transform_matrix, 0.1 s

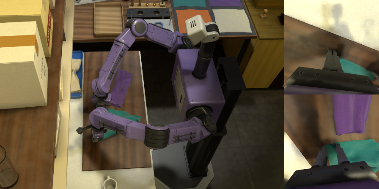R 513 -26 14, 0 1 -100, -98 20 0, 31. L 556 150 16, 14 0 -99, 15 -99 2, 3. Base. Camera 494 979 1540, -11 -58 -81, -99 10 6
right matrix: -0.197 -0.980 0.001 0.513 -0.980 0.197 0.005 -0.026 -0.005 0.000 -1.000 0.014; gripper: 0.031
left matrix: 0.978 0.152 0.142 0.556 0.153 -0.988 0.001 0.150 0.141 0.021 -0.990 0.016; gripper: 0.003
base: 0.000 0.000 0.000

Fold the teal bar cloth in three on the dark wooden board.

right matrix: -0.197 -0.980 0.000 0.513 -0.980 0.197 0.005 -0.026 -0.005 0.001 -1.000 0.012
left matrix: 0.978 0.152 0.141 0.557 0.154 -0.988 0.001 0.150 0.140 0.021 -0.990 0.014; gripper: 0.004
